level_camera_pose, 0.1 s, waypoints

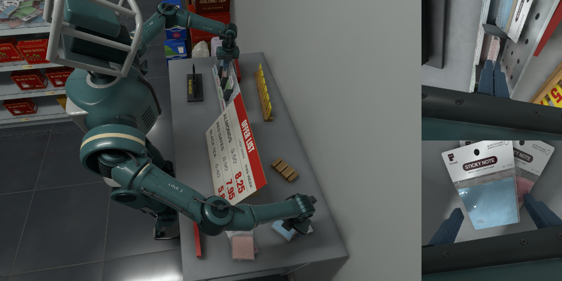R 287 960 265, 0 100 0, 76 0 -65, 98. L 78 865 1066, -7 100 -1, 99 7 14, 0. Base. Camera 993, 0 82 57, 100 0 0
R572740316500600500576500435098 L520716516493600499599507514000 B500500500

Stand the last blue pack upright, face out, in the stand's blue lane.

R572740316500600500576500435068 L520716516494600499599506514000
